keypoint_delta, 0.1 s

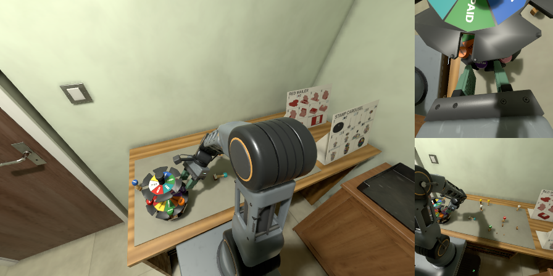R -84 528 323, -51 77 -38, -60 -1 80, 38. Base. Camera 674, 0 66 75, 100 0 0

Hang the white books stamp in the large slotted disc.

R523500546510501495504501490
